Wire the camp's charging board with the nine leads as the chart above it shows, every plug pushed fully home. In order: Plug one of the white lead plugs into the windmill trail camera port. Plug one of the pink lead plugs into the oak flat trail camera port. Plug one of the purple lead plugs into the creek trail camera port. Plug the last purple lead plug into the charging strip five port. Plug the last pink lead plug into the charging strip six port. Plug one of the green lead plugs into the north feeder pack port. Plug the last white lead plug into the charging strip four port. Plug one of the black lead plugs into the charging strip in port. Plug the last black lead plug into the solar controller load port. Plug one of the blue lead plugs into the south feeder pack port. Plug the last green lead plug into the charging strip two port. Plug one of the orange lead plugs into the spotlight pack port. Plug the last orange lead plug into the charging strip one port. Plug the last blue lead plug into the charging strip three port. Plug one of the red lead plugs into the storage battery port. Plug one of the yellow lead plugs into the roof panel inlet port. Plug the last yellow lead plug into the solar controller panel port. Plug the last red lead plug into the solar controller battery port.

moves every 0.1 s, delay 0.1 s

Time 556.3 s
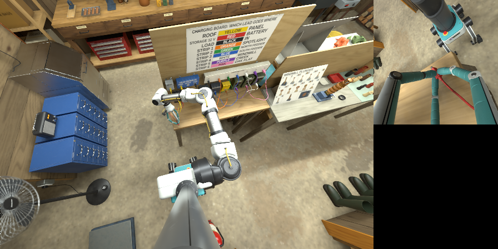C568 R481753357538583458444556561005t500495697i510504699m490504699e528652352

R528477472503456508500e531462501
R538473479503448509500e540461500
R545472488502444509500m528493488e550463498
R548470499502441508500t500505499i472493488e557464495
R548468508502439505500i472494488m528494488e560464491
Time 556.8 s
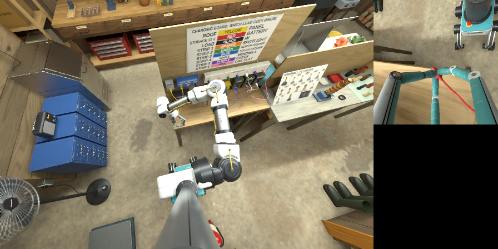C568 R495744351545589490412546515005t500496697i510504699m490505699e541637353

R544464517502439503500t500503499e561467487
R537460525503439500500t500502499e561469483
R529455533505439497500e560472480
R522452540507440494500t500501500i471495488
R515450545510442493500m528495488e565492477
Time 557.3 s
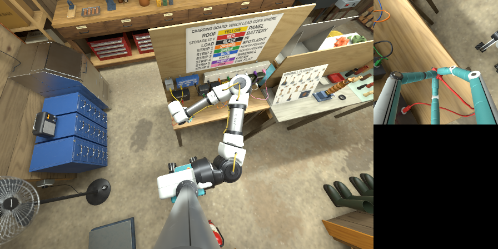C568 R511727366531589533434545440004t500497697i510504699m490504699e570621346

R509449548513444492500e569507476
R504451549516447492500t500501500i471495487m529495487e571522476
R500454549518451493500e569532475
R497460548519457495500e561532474
R494467547519464496500
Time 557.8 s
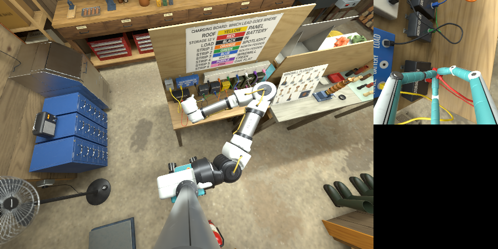C568 R511710386507579561486561422004t500496697i510504698m490505698e591625339

R492475543517471498500
R491484538514478499500e529525486
R492491530510484500500e522526490
R495495523507490500500
R496496514505494501500
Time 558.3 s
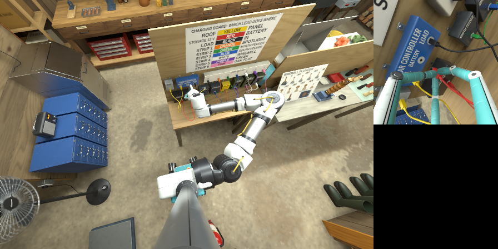C568 R506701403485566573513575435004t500496697i510504698m490505698e604634332

hold
R498498502
hold
hold
hold
hold
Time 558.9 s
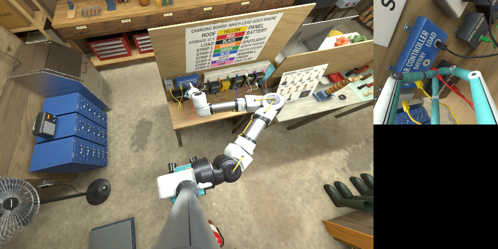C568 R505700406481564575515577438004t500496697i510504698m490505698e606637331

R498497504504498500500
R498496509506497501500
R497497511506497501500
R497498510
R497499508
R496500506
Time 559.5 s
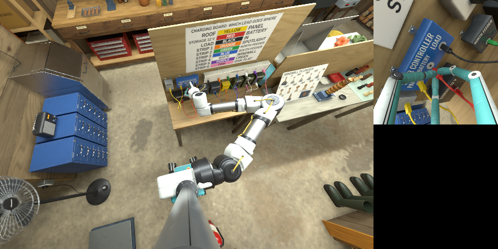C568 R505699409479560577516580443004t500496697i510504698m490505698e606639331

R497501504
R497502502
R497501501
hold
hold
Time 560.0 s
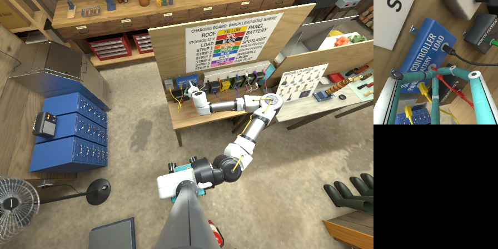C568 R504700411478559578516581443004t500496697i510504698m490505698e605640332

hold
R498499502
R498499503
R498498504i471495488
R499498505
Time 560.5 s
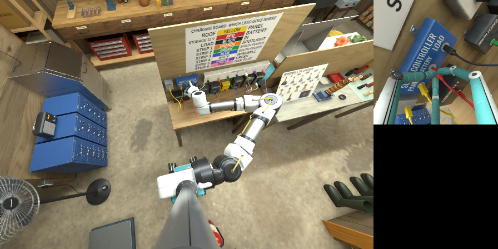C568 R503700412479559578516581443004t500497697i510505698m490505698e605640333

R499498506
R498498506m529494488
R498498505
hold
hold
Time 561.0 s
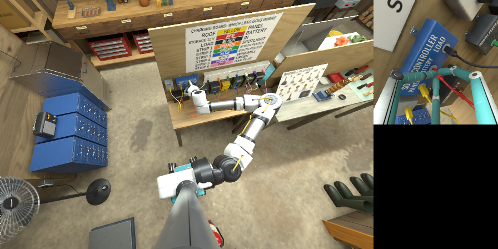C568 R503700414478559578516580443005t500497697i510506698m490506698e604639334

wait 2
R498498505
R499498506
R498497507
R498498508
hold
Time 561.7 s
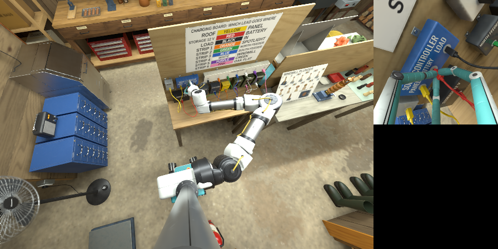C568 R503700414478559577516580443005t500497697i510507698m490507698e604639334

hold
hold
R499499507t500510494i476484489m524484489
R499499509t500511494i475484488m525484488
R498499509i474485488m526485488
R498500507t500506498i473489488m528489488
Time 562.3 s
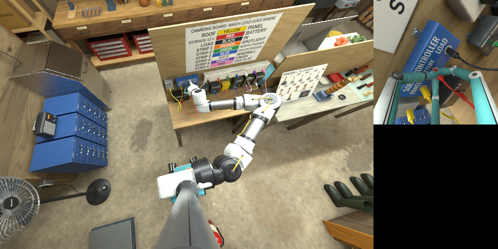C568 R503699416478559578516580443002t500501694i510504698m490504698e604639334

Rt500506498i476490490m525489489
hold
hold
Ri476491489
hold
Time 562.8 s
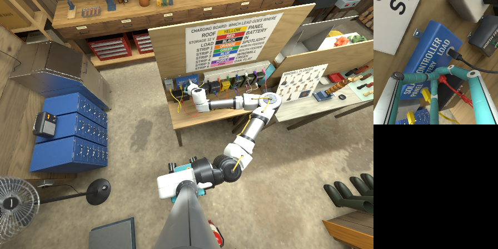C568 R503699416478559578516581443001t500503693i509500697m491501697e604639334

R500499501
R500499500
R501498498
R501495496
R501492494m524491489
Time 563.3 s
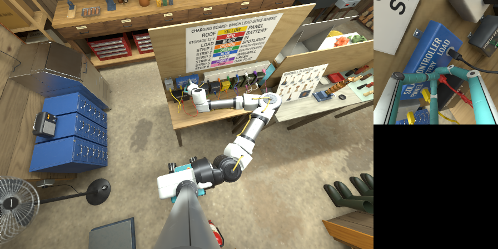C568 R503699416478559578516581443002t500503693i509499697m491500697e604639334

R502490492t500500501i482495493m519494492
R502488489t500492504i493502499m508501498
R500487484500501499500t500485507i502507503m498507503
R497486480498501498500t500483506i504508502m496508502
R490484472496502496500t500478506i508510502m492510502e492481502
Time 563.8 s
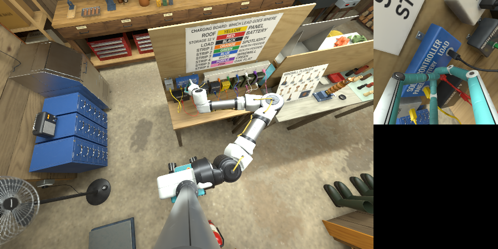C568 R504696413479559578516581443001t500503694i509499698m491499698e605638332

R485484466494504494500i507506500m493506500e483472507
R477485460492505491500e468466514
R472488458491506489500t500498500
R471490459490506489500
R473491463491506489500
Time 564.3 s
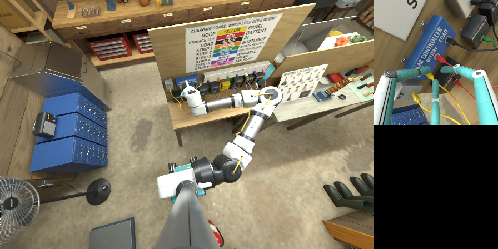C568 R498692400487566574519574436025t500481700i517509699m483509699e596628336

R479493470493505491500
R485495478495504494500
R491497487
R496498493498501498500
hold
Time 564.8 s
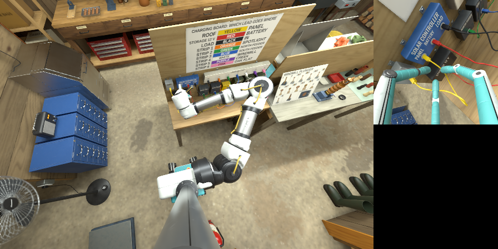C568 R492690389499574568523566428026t500481700i517509699m483509699e582618340

hold
hold
hold
R501500502501500501500t500503499i498500500m502499500
R505501507502499502500t500509497i491495497m509495497
R511503514503498504500t500503499i498499499m502499499
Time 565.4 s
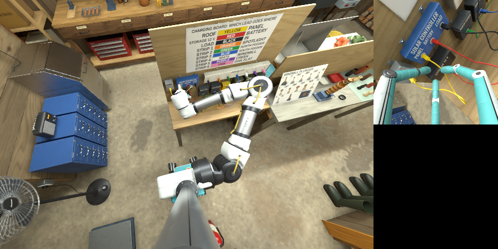C568 R492690389499574567523566428020t500484699i514508699m486508699e582618340

R517504522505497507500t500507498i492495497m509495497
R522505529507497509500t500496502i504502502m496502502
R526506534508496510500
R525507534508496510500e546531481
R523507531508496509500t500498500e540528481
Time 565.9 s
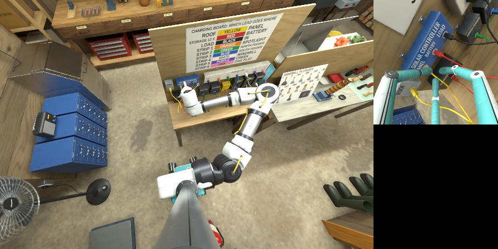C568 R499692400490568572518573434019t500484700i514508699m486508699e594626337

R518505524507497507500
R513504518505497505500
R505510515
R499517515
R497520513
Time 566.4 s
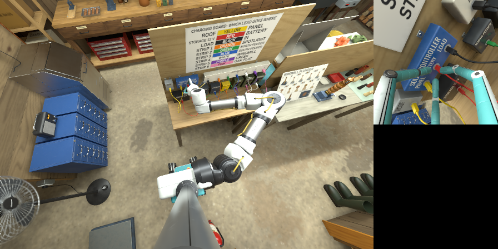C568 R504695410481562576515578440021t500483699i515508699m485508699e604634332

R496518510
R498511505
R498505501
hold
hold
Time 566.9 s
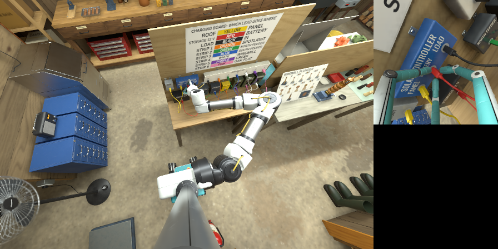C568 R503701413481562576515579440021t500483699i515508699m485508699e603638334

hold
Rt500504500i496498500m504498500
hold
Rt500504500i496498500m504498500
Rt500504500i501501500m504498500
Rt500504500i501501500m505498500
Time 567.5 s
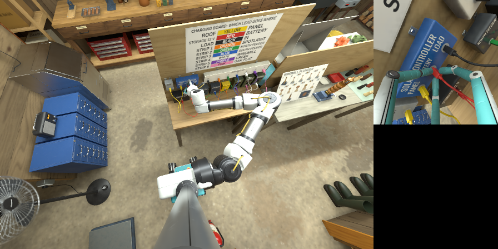C568 R503701413481562576515579440014t500487699i513507700m489506700e603638334

Rt500504500m501500500
Rt500504500m500500499
Rt500505500
Rt500504498i493496497m509495497
Rt500505497i490494496m512493496
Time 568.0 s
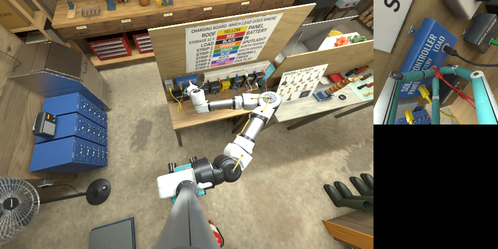C568 R503701413481562576514579440011t500492700i514508700m489506699e603638334

R499499500t500505497
R499498501t500506498i489495497m512494496
R499498503t500507498i488495496m514494495
R499498504t500507498i486494496m515493495
R499498505t500507497i485492494m517491493
R499498506t500507497i484491493m519490492
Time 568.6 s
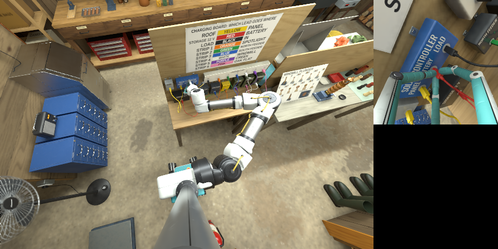C568 R503700414481562576515579440006t500496698i512507699m491505699e603638334

R499498507t500507497i482490493m520490491
R499498506t500507498i480490492m522489490
R499499506t500507498i479490492m524489490
Rt500507498i477489491m525488489
R499500505t500508498i476488490m527488488
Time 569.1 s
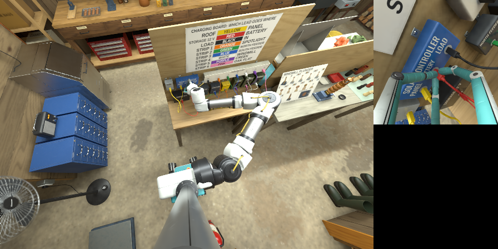C568 R503700416481562576515578440003t500499696i512507699m491504699e602638335

Rt500508497i474488489m528487487
Rt500509497i473487488m530486486
Rt500509496i471486487m531485485
Rt500510496i470485486m533485484
Rt500505498i484492494m517492493
R500500502t500500501i500500501m500500501
R500501501t500499500i501500500m499500500
R500501500t500498500i501501500m499501500
R500501498t500497500i502501499m499501499
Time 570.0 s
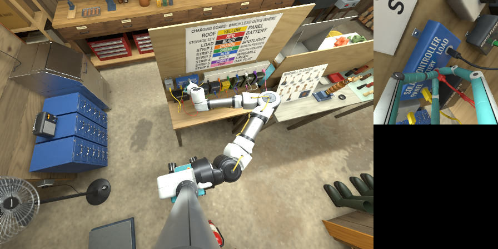C568 R503700416481562576515579440005t500500696i513507699m489505700e602638335

Rt500496501i502502500m499502500
R500500497t500486502i506504500m495505500
R500499497t500482503i505503501m494505500
R500497495i502501501
R500493494i499499500m499501500
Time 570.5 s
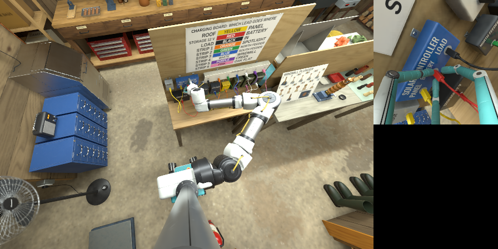C568 R504700415481562576515578440021t500488697i518511699m484509699e603638334

R499488490t500492502m501499500
R498483484500501499500t500494502i499499500m501499500
R495480476498502497500t500496502
R489479468496502495500t500501500e490477502
R482481462494503493500t500503499e478469507
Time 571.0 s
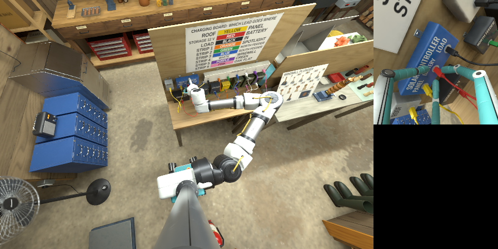C568 R503696409483563576515578439029t500477700i517510699m483510699e602634333

R474483458493504491500e465465513
R471487458492505489500t500502500
R472489461492505489500
R476492467493504491500
R482494474494503493500
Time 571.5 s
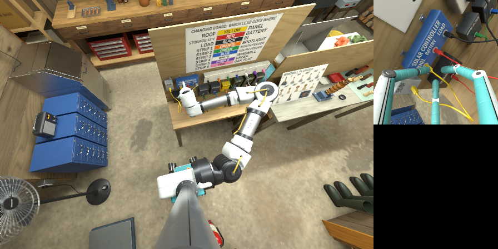C568 R495691394495571570520569431026t500480700i517510700m483510699e586621339

R489496482
hold
R498499495499501499500
hold
hold
